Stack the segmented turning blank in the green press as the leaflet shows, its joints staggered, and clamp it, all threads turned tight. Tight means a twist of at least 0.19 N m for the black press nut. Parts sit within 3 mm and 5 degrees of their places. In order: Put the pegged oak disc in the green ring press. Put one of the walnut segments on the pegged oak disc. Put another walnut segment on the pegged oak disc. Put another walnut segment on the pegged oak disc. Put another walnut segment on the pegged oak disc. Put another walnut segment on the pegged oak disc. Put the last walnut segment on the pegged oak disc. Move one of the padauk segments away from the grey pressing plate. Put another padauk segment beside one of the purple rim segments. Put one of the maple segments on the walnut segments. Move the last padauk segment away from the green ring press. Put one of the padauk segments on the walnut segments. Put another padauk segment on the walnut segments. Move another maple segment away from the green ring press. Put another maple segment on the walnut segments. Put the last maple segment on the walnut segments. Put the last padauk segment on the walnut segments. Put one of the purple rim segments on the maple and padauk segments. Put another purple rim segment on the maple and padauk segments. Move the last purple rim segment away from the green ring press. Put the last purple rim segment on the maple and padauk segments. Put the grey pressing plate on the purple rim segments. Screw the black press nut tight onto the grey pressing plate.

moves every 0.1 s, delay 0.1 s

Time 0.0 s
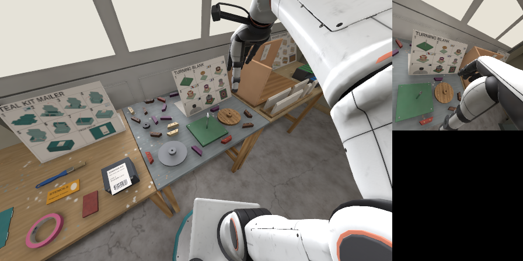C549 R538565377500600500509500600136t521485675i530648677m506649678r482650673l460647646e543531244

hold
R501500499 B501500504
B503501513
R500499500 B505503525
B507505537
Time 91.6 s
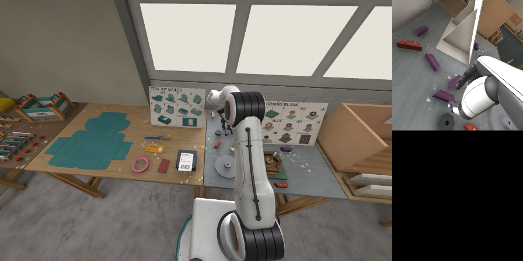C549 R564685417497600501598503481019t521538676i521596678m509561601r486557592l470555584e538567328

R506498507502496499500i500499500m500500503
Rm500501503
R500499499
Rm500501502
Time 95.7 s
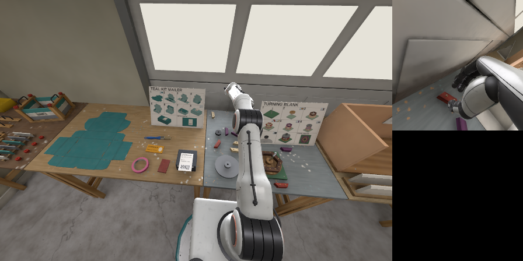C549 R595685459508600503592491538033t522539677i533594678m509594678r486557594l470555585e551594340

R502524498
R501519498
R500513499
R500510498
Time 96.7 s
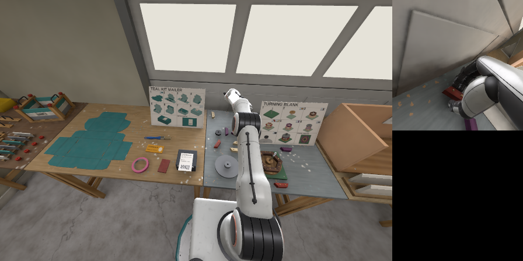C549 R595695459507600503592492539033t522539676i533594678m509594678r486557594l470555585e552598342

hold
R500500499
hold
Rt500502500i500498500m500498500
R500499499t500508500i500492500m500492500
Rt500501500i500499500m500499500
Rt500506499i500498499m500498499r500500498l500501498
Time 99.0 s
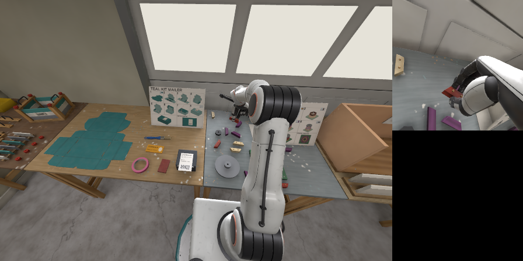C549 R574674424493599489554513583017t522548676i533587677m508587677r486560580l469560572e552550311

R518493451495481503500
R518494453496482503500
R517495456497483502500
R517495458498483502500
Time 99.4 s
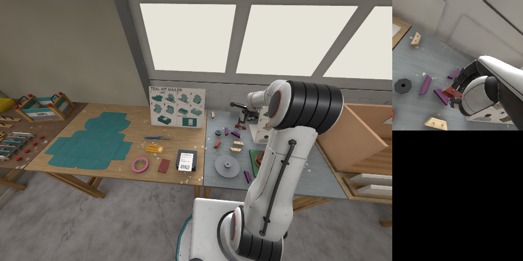C549 R582671404495598483529518594017t522548676i533587677m508587677r486561580l469560572e556542298

R518495460498484502500
R521496463499484501500
R524498465500484501500
R529499468501484501500
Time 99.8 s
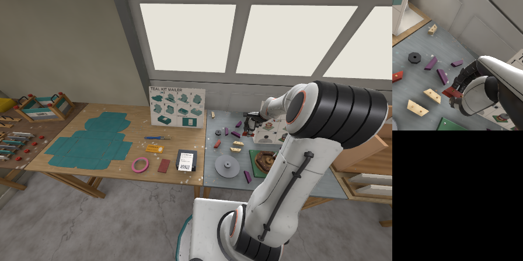C549 R590670387500598481505519598017t522548676i533587677m508587677r486561580l469560572e559538289

R534500470501484501500
R540502472502483501500
R546504475503482501500
R551505477503482502500
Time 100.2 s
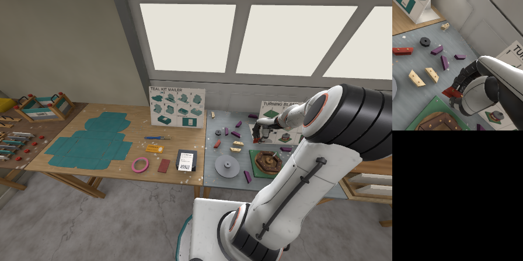C549 R606670374504599485480516597017t522548676i533587677m508587677r486561580l469560572e567539287

R553506479504483502500
R553507480504483502500
R553508480504483502500t500512496
R553510480504484503500
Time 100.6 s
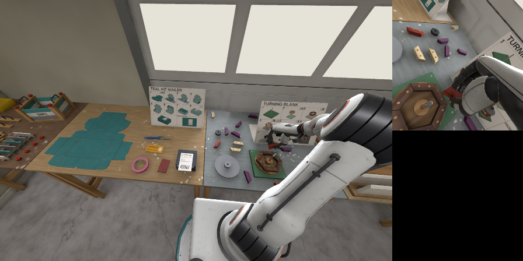C549 R628673366504600492454508589017t522548676i533587677m508587677r486561580l469560572e583547289

R552513480504485503500
R550519480503487502500
R544524481502489502500
R532524486501493502500
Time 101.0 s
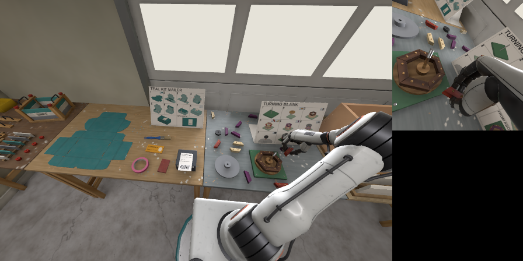C549 R650680358500600499436501577017t521548676i533587677m508587677r486561580l469560572e602563291

R520520492501496501500
R509512496
hold
hold
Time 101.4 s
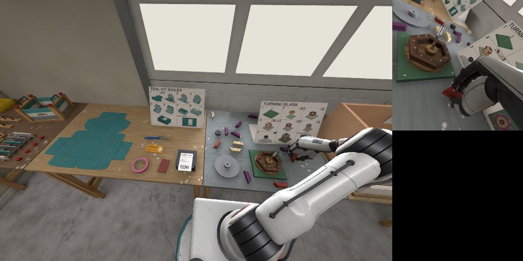C549 R657688355498600501431498573017t521548676i533587677m508587677r486561580l469560572e607570291

hold
R500506499501500501500
R501513498503500502500
R501515498503500502500
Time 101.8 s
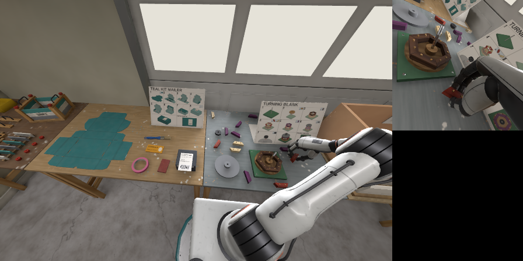C549 R657689355497600502431497573017t521548676i533587677m508587677r486561580l469560572e609572291

R500511499
R499508499
R499505499
hold
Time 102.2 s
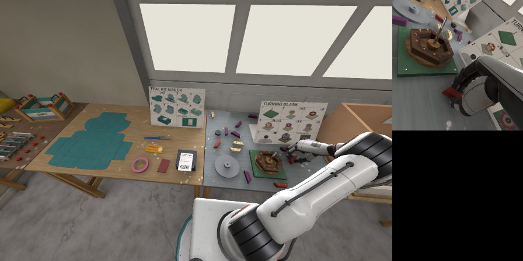C549 R658694354496600504431494573017t521548676i533587677m508587677r486561580l469560572e610574291

hold
hold
Rt500506498i500497499m500497499
R499498500t499500500i500499500m500499500
R499497500t500499500i500501500m500501500
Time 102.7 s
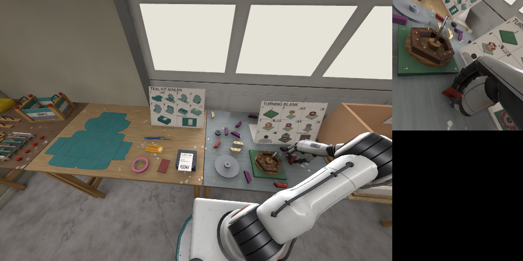C549 R658695354496600504431494573018t521547676i533587677m509587677r486561580l469560572e610574291

R499496499t500499500i500502500m500502500
R499492499t500499500i500503500m500503500
R498485499t500498500i500503500m500503500
R497475500t500494500i500505500m500505500r500499502l501498504
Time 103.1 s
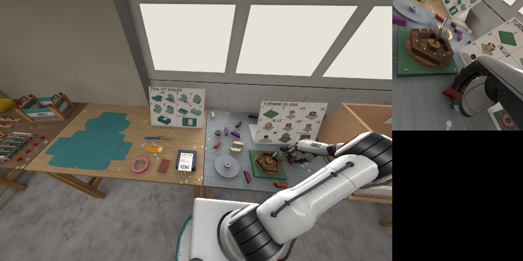C549 R658692355496600504431494573022t521545676i533589677m509590678r486561580l469560572e609572291

R493466503t500493500m500505500r500497509l500498504
R484461509500498500500i500503500r500499507l501497508
R474462515500497499500r500499503l500499505
R464473521500497499500r500500503l500500504
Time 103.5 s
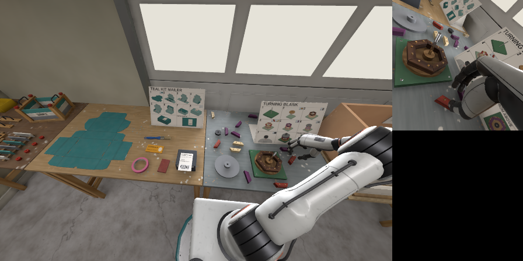C549 R653678357497600504430495571034t521539676i533594677m509595678r486559587l469556579e602563290

R457484525501496499500l501500502
R454494527501496499500r500500503l501500502
R454499527502496499500r500500503l501500502
R453502527502496499500r500500503l500500502
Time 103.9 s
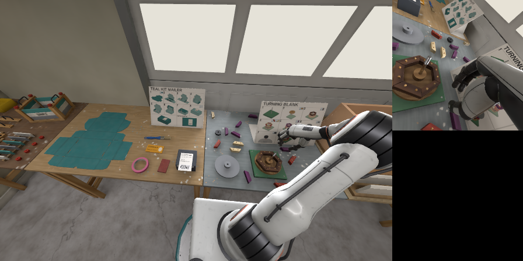C549 R635672369499600505426496567035t521538676i533594677m509595678r486558590l469557582e591555294

R454502527502496499500r500499502
R454501527502495499500r500499502l501499501
R455501527502495499500l501499501
R453501528502496499500
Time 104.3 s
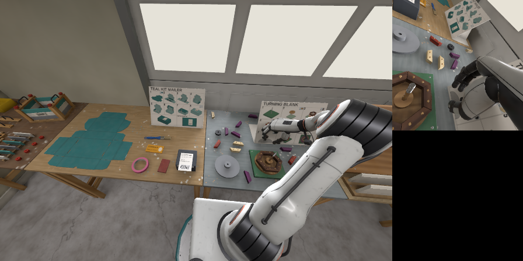C549 R616673381501600507422497562035t521538676i533594677m509595678r486557593l470556584e583552299

R454502527502496499500
R454502526502496499500
R455501527503496499500
R455501527503496499500
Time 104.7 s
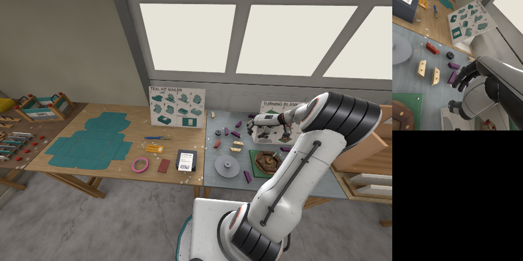C549 R596674393503600508418498557035t521538676i533594677m509595678r486557594l470556584e575551304

R456502528503495499500
R457502530503495499500
R459502532503495499500
R461502534503495498500
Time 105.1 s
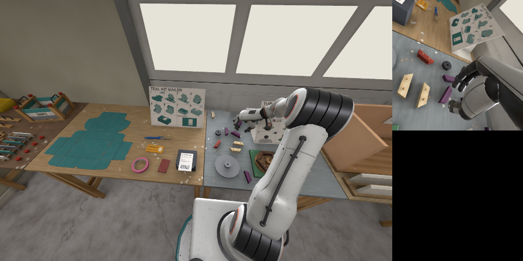C549 R577676406505599511414498551035t521538676i533594677m509595678r486557594l470556584e568554310

R463503537504494498500
R465503540504493499500
R469503541504493499500
R471503543504493498500
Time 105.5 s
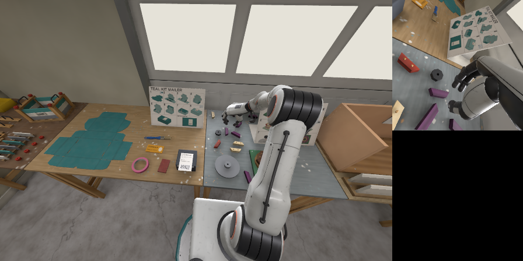C549 R562677423506599515410499543035t521538676i533594677m509595678r486557594l470556584e562561320

R473504545505493498500
R474504545505493498500
R475504544505493499500
R476505541505493499500
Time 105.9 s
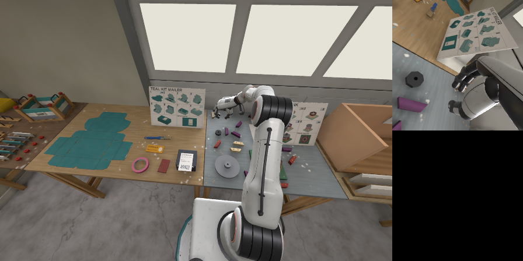C549 R549679443508598520406501533035t521538676i533594677m509595678r486557594l470556584e558576332

R479506538505493499500
R482507532504495499500
R487508525503496499500
R492506516
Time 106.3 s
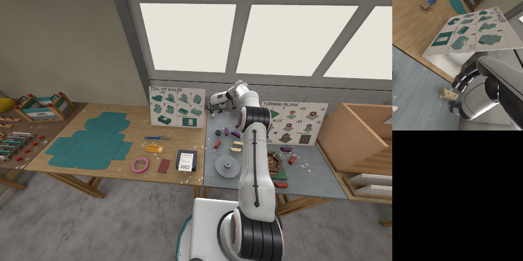C550 R540682458507597524403502524035t521538676i533594677m509595678r486557594l470556584e555596341

R499503506
hold
R502499499502500500500
hold
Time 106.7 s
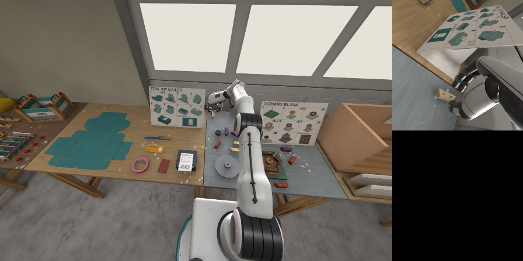C550 R539684461507596526403501523035t521538676i533594677m509595678r486557594l470556584e555599341

hold
hold
hold
R500499498
hold
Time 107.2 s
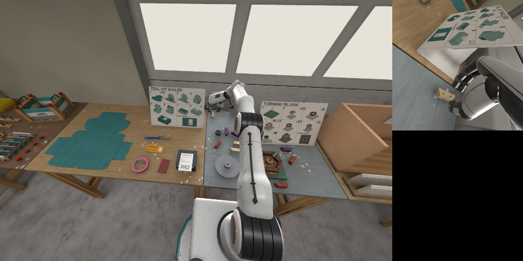C550 R539684461508596526403501523035t521538676i533594677m509595678r486557594l470556584e555598341

R501499498
hold
hold
hold
R499509497500500501500t501499500i500502500m500501500
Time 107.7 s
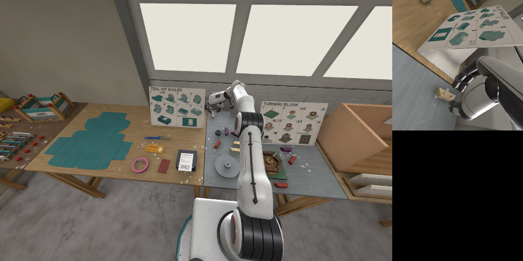C550 R539684461508596526403501523035t521538676i533594677m509595678r486557594l470556584e555598341

R498519495500500502500
R499523496
R500519498
R500514499
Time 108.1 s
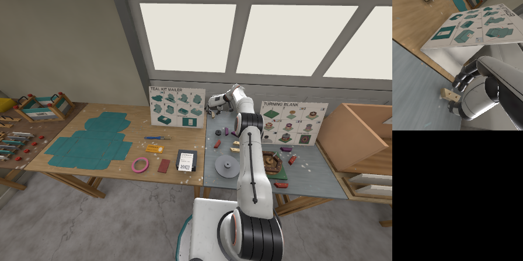C550 R539691460506596526403500523037t521537676i533596677m509596678r486557594l470556584e555601342

R500509499
R500504499
hold
Ri500500501
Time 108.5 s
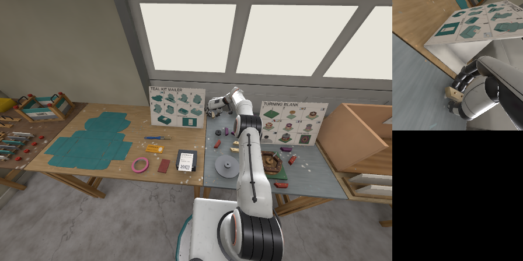C550 R538695460506596526403500523037t522537676i533596678m509596678r486557594l470556584e555603342

Ri501500501
Rt500501500m500498500
Rt500507500i500494500m500492500
R501500498t500510500i500489500m500489500
R501500498t500510501i500488500m500494500
Rt500502501i500494500m500495500
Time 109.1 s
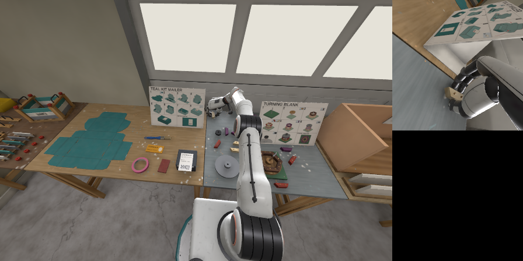C550 R538695460506596526403499523021t522545676i534588678m509587678r486557594l470556584e555603342

Rt500500499i500499499m500499499
Rt501506497i499497498m500496498r500500497l500500498
Rt501512496i499495498m500495498r500500496l501500496
R501497498t501513496i499494498m500494498r500500496l501501496
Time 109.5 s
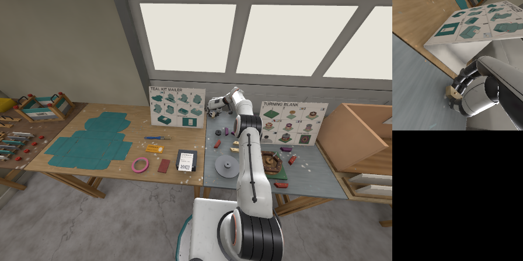C550 R538695460506596526403500523018t522546676i534586678m509586677r486557592l470556583e555603342

R501483497501502500500i499493498m500494498r500500496l501501496
R503468495501504500500t500507498i499495499m500496498r500500496l501501496
R506461490500509500500t500508498m500495498r500501496
R510467483499514500500t501510497i499494498r500501496l500501497
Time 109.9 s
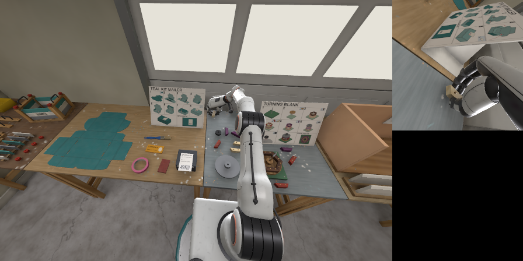C550 R540686459507596527404499527017t522546676i534585678m509585677r486557587l470557578e555589338

R511471480499517500500t501512497m499494498r499501496l500501497
R514475476500521500500t501513497i499494498r499501496l500501497
R516481473499525500500l500501497
R519483469499528499500r500502498l500501498
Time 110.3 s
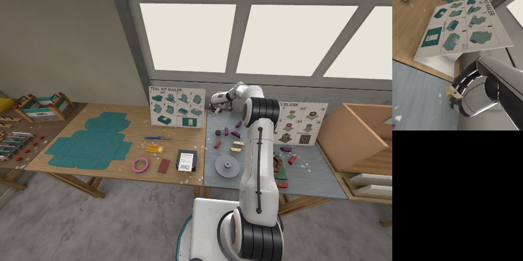C550 R545675450514596523416499554017t522547676i533585678m508585677r486558582l470558574e554566326

R520482467499530499500
R520482467499529499500r500502498
R517485473499525499500
R514489478499521498500
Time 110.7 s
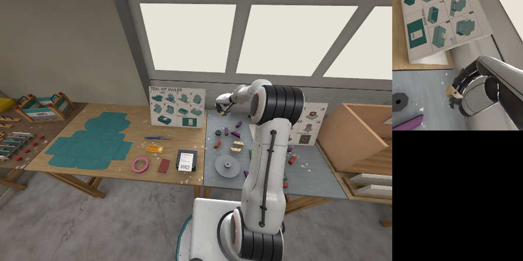C549 R555668436522596515446499584017t522547676i533585678m508585677r486560580l469559572e551550312

R512491481499517498500
R511491484499514499500
R510492486499513499500
R509492487499513498500
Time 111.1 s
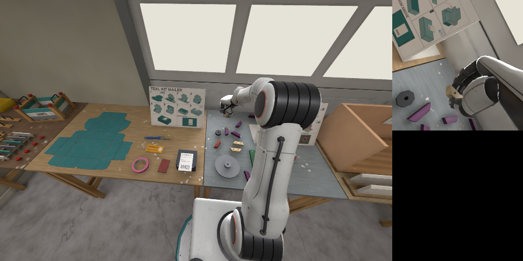C549 R560664429525597509469499595017t522547676i533585678m508585677r486561579l469559572e549545305

R509493487499512498500
R510492487499512499500
R512491486499514499500
R514489484499517499500
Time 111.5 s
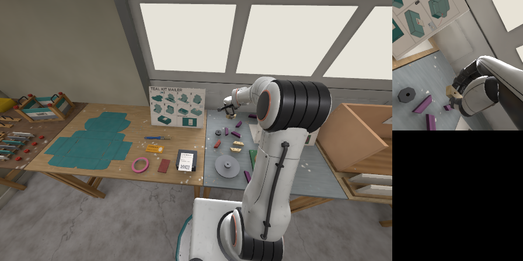C549 R563661423526597504488499599017t522547676i533585678m508585677r486561579l469559572e547542300

R516487480499520498500
R518486477499523498500
R521483473499528498500
R526480466499534499500
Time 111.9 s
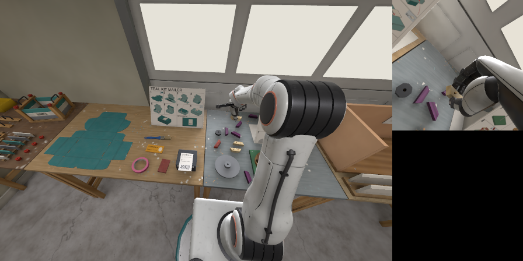C549 R570656413525597495519500598017t522547676i533585678m508585677r486561579l469559572e546538293

R528481463499536498500
R529485462498537498500
R529490463498537498500
R529494463498537499500
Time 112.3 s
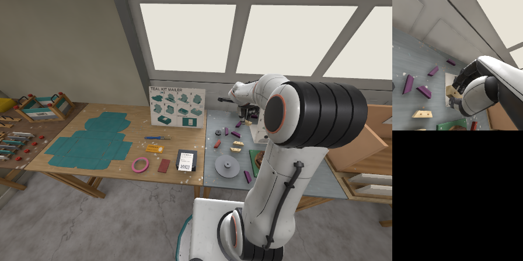C549 R581649397519597483566500575017t522547676i533585678m508585677r486561579l469559572e545536288

R529498461497538499500
R529500462497537499500
R528501462497536499500
R529501461497536499500
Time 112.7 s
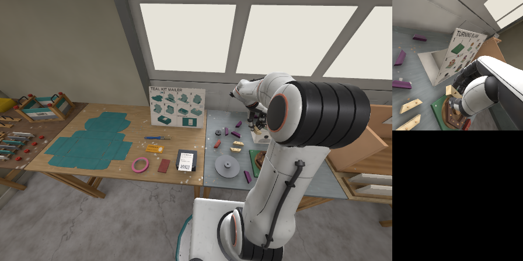C549 R593649380506597475596501529017t522547676i533585678m508585677r486561579l469559572e548537290

R530501460497537499500
R529501461498537499500
R529501460498537499500
R529500460498537500500
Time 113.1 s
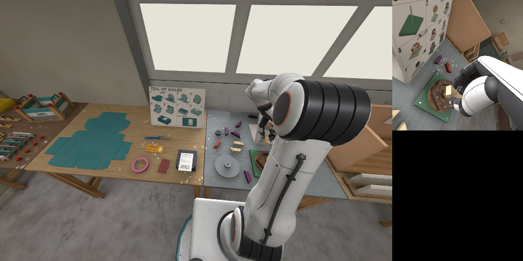C549 R605649363492597475597501474017t522547676i533585678m508585677r486561579l469559572e553539293

R529501459497537500500
R529502460498537500500
R528510461498535500500
R526520464498532500500
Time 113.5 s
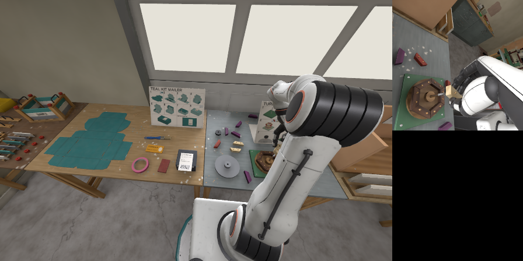C549 R616651346480596483569501427017t522547676i533585678m508585677r486561579l469559572e563541294

R518535474498523500500t500513496
R511546484498514500500
R505544492499507500500
R502533497
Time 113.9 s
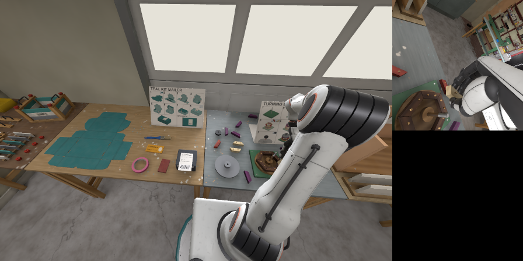C549 R623667336474596488543500410017t521547676i533585678m508585678r486561579l469559572e572548300

R500517499500500499500
hold
Rt500511497i499495499
Rt500508497i500497499m500496498
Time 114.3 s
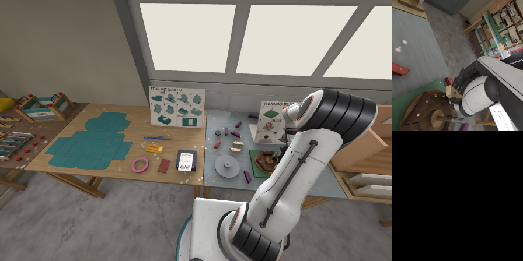C549 R623674336475596488543500410017t521547676i533585678m508585678r486561579l469559572e574549302

Rt500508498i500496499
hold
R499500499
R499500500
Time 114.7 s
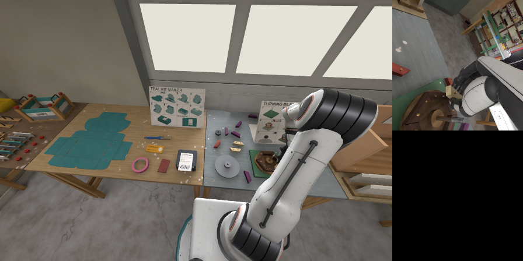C549 R623674336475596488543500410017t521546676i534585678m509585677r486561579l469559572e573549302

hold
hold
hold
R499506501498500499500
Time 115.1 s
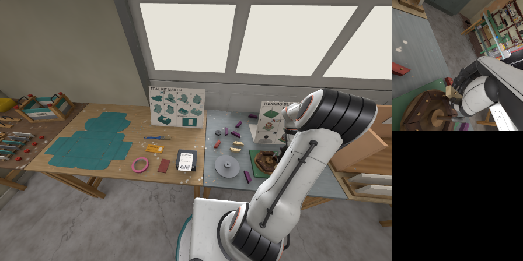C549 R623674336475596488543500410017t521546676i534585678m509585677r486561579l469559572e573550302

R499512504496501498500
R500511504t501510497m500495498
R500505501499500500500
R500502498t501511497i499495499
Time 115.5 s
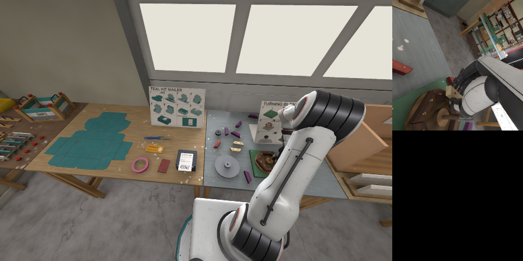C549 R623678337476596484542496410017t521547676i534585678m509585677r486561579l469559572e575553306

R500503498t500508498i499496499
R499505499
R499505499
R500503499
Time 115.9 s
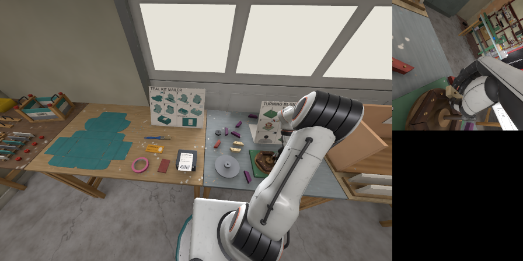C549 R623680337476596484542496409017t521546676i534585678m509585677r486561579l469559572e575554307

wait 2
Rt501509498
Rt501507498i500497499m500497499
Rt500502500i500499500m500499500
R499499499t500499500i500501500m500501500
Rt500499500i500502500m500501500
R500499499t500498500i500502500m500502500
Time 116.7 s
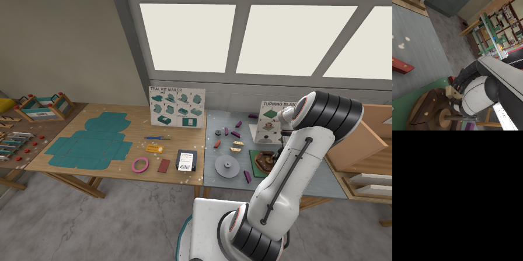C549 R623680337476596484542496410020t521545676i534586678m509587678r486561579l469559572e575554307

R500497498t500498500i500503500m500502500
R500494498t500495500i500506500m500506500r500499502l500499502
R500489498r500496504
R500484497r500498508l501497507
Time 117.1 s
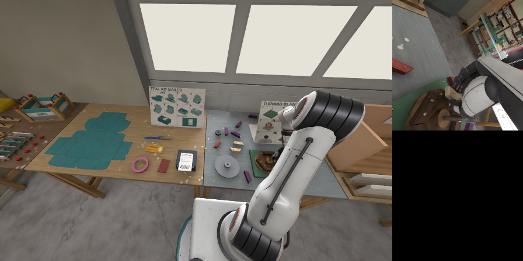C549 R623678336476596484543496410031t521540676i534592678m509592678r486559582l469558574e575553305

R500476495501502499500r500499506l501498505
R500471490502505498500r500500504
R500483476506514493500r500500503l500500502
R500503461509523489500r500500503l500500502
